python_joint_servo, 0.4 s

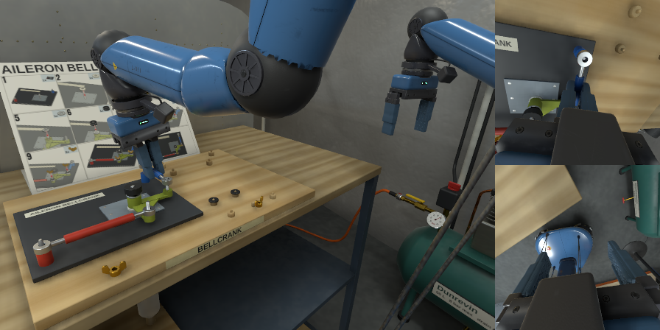R joints -3 -1 114 0 -113 4, 417 -195 132, 0 0 -100, 0 -100 0, 94. L joints 29 14 84 11 -99 -6, 480 393 73, 7 -17 -98, 36 -92 19, 11. Torso joints 815. Camera -108 415 308, 87 -33 -37, -35 -94 2
right.servo_j([-0.060, -0.018, 1.986, 0.001, -1.968, 0.061])
right.gripper.move(0.094)
left.servo_j([0.512, 0.236, 1.474, 0.187, -1.731, -0.112])
left.gripper.move(0.011)
torso.move(0.815)

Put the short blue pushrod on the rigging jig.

left.servo_j([0.511, 0.236, 1.434, 0.186, -1.691, -0.119])
left.gripper.move(0.000)
